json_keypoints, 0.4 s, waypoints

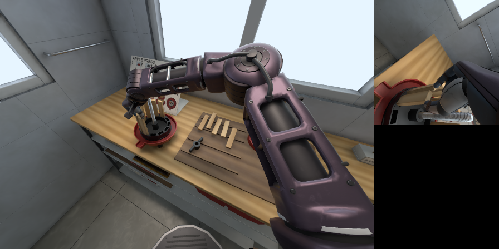R 531 181 194, 24 -11 -97, 49 87 2, 16, tips 13 19 105, 13 60 105, 6 36 62, -8 34 55, -18 33 50. Base. Camera 133 -4 526, 71 -3 -70, -4 -100 0
{"arm": {"points": [502.5, 193.3, 310.4, 521.8, 164.8, 194.0, 539.8, 196.3, 194.9], "thumb": [13.2, 19.1, 104.7], "index": [12.7, 59.7, 105.2], "middle": [5.6, 36.3, 62.4], "ring": [-8.5, 33.9, 55.4], "little": [-18.1, 32.7, 49.8]}, "base": [0.0, 0.0, 0.000]}

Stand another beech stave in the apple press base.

{"arm": {"points": [476.9, 54.0, 289.6, 502.1, 20.6, 175.6, 520.5, 53.0, 176.3], "thumb": [13.2, 18.4, 104.7], "index": [12.7, 59.5, 105.1], "middle": [5.5, 36.4, 62.6], "ring": [-8.6, 33.8, 55.1], "little": [-17.6, 32.9, 49.4]}, "base": [0.0, 0.3, 0.000]}
